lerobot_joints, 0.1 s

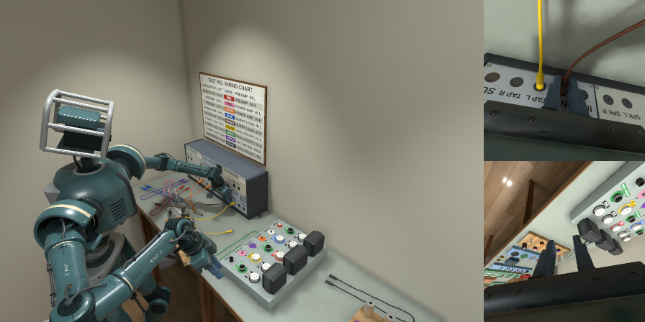R joints 88 61 -83 122 69 -76 53, 482 -222 1065, 49 9 -87, -17 98 0, 29. L joints 19 63 -30 97 45 -75 63, 460 470 862, 28 24 -93, -65 76 0, 14. Torso joints 446. Base. Camera 579 -893 1779, -2 90 -44, 100 1 -2
{"right_j1.pos": 88.2, "right_j2.pos": 60.8, "right_j3.pos": -83.0, "right_j4.pos": 121.6, "right_j5.pos": 68.9, "right_j6.pos": -76.5, "right_j7.pos": 52.6, "right_grip.pos": 26, "left_j1.pos": 19.2, "left_j2.pos": 63.4, "left_j3.pos": -29.8, "left_j4.pos": 96.9, "left_j5.pos": 44.7, "left_j6.pos": -74.9, "left_j7.pos": 63.3, "left_grip.pos": 12, "t1.pos": 446.0, "forward.pos": 0.0, "left.pos": 0.0, "turn_left.pos": 0.0}

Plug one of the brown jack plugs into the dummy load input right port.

{"right_j1.pos": 88.2, "right_j2.pos": 61.0, "right_j3.pos": -83.0, "right_j4.pos": 121.7, "right_j5.pos": 68.9, "right_j6.pos": -76.4, "right_j7.pos": 52.6, "right_grip.pos": 26, "left_j1.pos": 17.8, "left_j2.pos": 64.1, "left_j3.pos": -29.5, "left_j4.pos": 98.8, "left_j5.pos": 43.2, "left_j6.pos": -74.0, "left_j7.pos": 65.3, "left_grip.pos": 0, "t1.pos": 446.0, "forward.pos": 0.3, "left.pos": 0.2, "turn_left.pos": 0.0}
